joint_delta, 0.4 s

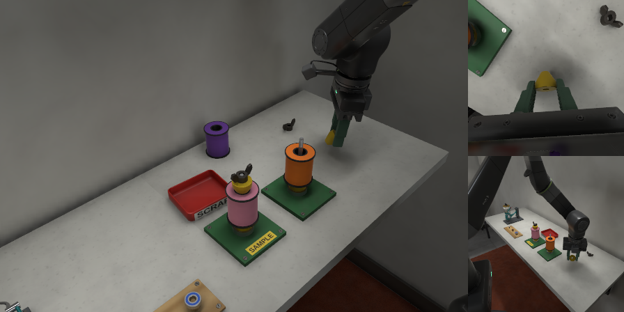R joints -9 50 86 7 41 118, 580 30 58, 4 8 -100, 91 -41 0, 33. Torso joints 504. Base. Camera -10 478 552, 75 -26 -61, -35 -94 -3

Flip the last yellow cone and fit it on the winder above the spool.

R381463501325644708490
